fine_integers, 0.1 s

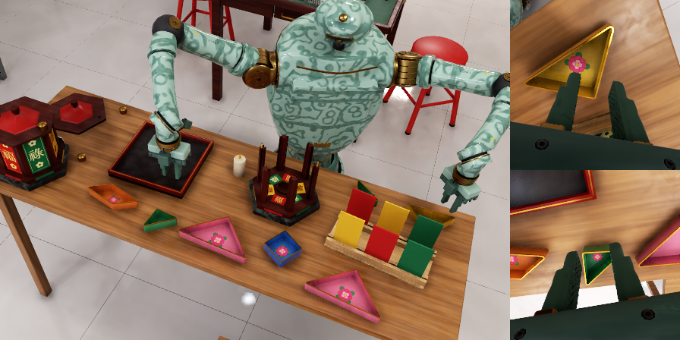R 407 -510 160, -1 0 -100, 37 93 0, 30. L 508 324 114, -2 0 -100, 93 37 -2, 30. Base. Camera 1487 -399 1335, -68 9 -73, 7 100 5
40702,-51047,16044,-5837,-30718,-5,2998,50829,32369,11368,-17581,-25882,167,2996,0,0,0

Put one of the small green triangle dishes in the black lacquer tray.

43538,-53744,13089,-7457,-30451,117,2998,51232,32686,11313,-17336,-26047,37,2996,12,-17,1
